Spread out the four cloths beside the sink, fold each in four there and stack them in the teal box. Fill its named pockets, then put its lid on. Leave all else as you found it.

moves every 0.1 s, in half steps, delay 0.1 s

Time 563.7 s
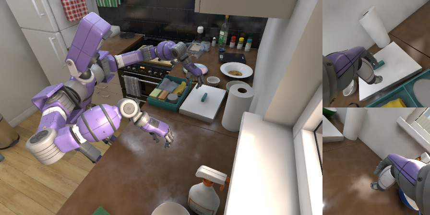C541 R496654374509600498598491480028t515525624i521569625m504569625r487569621e402619343 L544656476501600499413501549035t515478624i521428626m504428625r488427622e474632541

L555516476e517500451
L551522478e515504451
L544520482
L534526487
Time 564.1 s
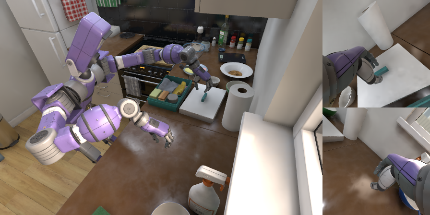C541 R496654374509600498598491480028t515525624i521569625m504569625r487569621e402619343 L556660471501600499413501549035t515478624i521428626m504428625r488427622e478631530

L523536491
L514542496
L506544499
L500540500
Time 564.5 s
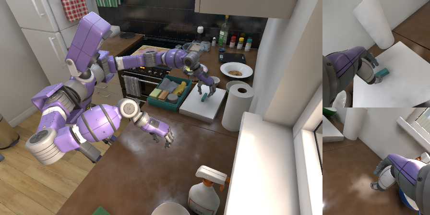C541 R496654374509600498598491480028t515525624i521569625m504569625r487569621e402619343 L560668469501600499413501549035t515478624i521428626m504428625r488427622e479634524

L500532500
L500524500
L500516500
hold
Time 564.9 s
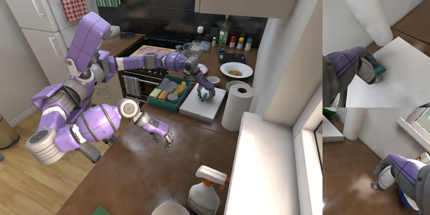C541 R496654374509600498598491480028t515525624i521569625m504569625r487569621e402619343 L560674469501600499413502549035t515478624i521428626m504428625r488427622e479638525

hold
L500506500
Lt500501500
Lt500498500i500504500m500503500r500504500
L500504500t500496500i500506500m500505500r500506500
L500500500i500506500m500505500r500506500
Lt500496500i500506500m500505500r500506499
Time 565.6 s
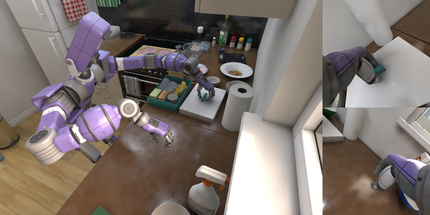C541 R496654374509600498598491480028t515525624i521569625m504569625r487569621e402619343 L560674469501600499413501549032t515478624i521431626m504430625r488430622e479638525

Lt500496500i500506500m500505500r500506500
Lt500496500i500506500m500505500r500506500
Lt500496500i500506500m500505500r500505500
Lt500496500i500506500m500505500r500506500
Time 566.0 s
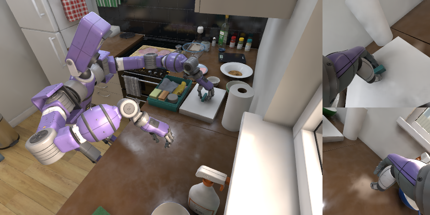C541 R496654374509600498598491480028t515525624i521569625m504569625r487569621e402619343 L560674469501600499413501549020t515473624i521438626m504437625r488438622e479638525

Lt500495500i500506500m500505500r500506500
Lt500495500i500502499m500506500r500505500
Lt500500499m500506500r500500499
Lt500496499i500504499m500501499r500502499
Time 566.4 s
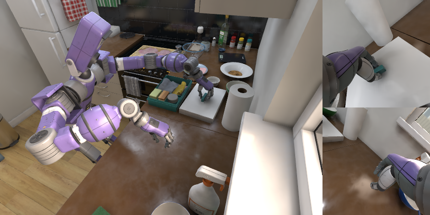C541 R496654374509600498598491480028t515525624i521569625m504569625r487569621e402619343 L560674469501600499413502549013t515471625i521443626m504442626r487443622e479638525

Lt501483495i499511497m500503497r500503499
Lt503470489i499517494m501506496r500503499
Lt505462483i498521490m501509495r501505498
Lt504464484r501506498
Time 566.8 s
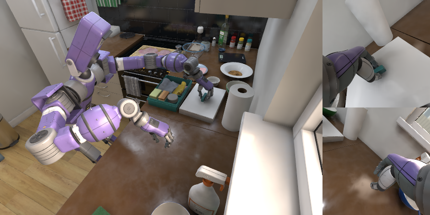C541 R496654374509600498598491480028t515525624i521569625m504569625r487569621e402619343 L560674469501600499413501549011t515470624i521444626m504444625r487444622e479638525

Li497521490m500509496
hold
hold
L500494500
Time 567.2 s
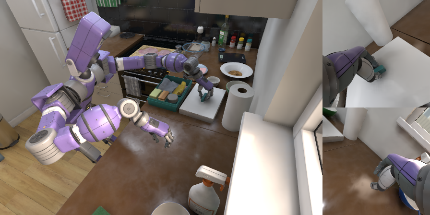C541 R496654374509600498598491480028t515525624i521569625m504569625r487569621e402619343 L560674469501600499413502549010t515469624i522445626m504444625r487444622e479638525

L500486500
L500474500
L500466500
L500454500
